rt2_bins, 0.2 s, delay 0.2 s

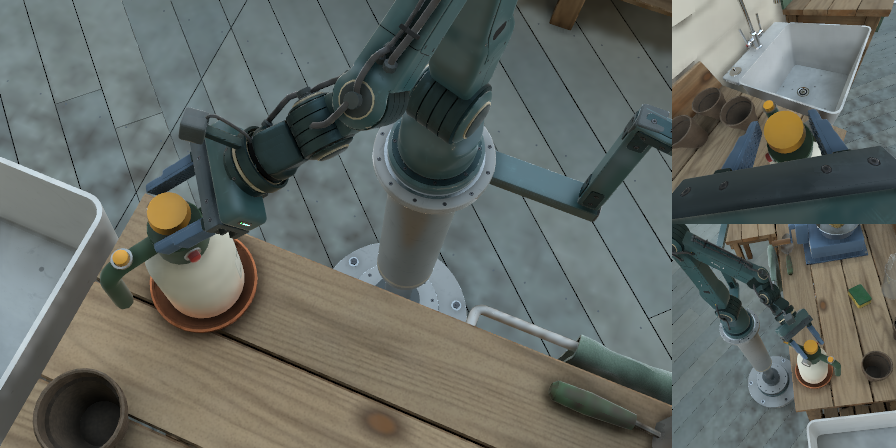R 295 -236 254, 48 -66 -57, -81 -59 0, 62. Camera 509 61 1003, -34 -15 -93, -39 92 0

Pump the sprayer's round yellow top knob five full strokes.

0 126 131 131 128 128 128 19
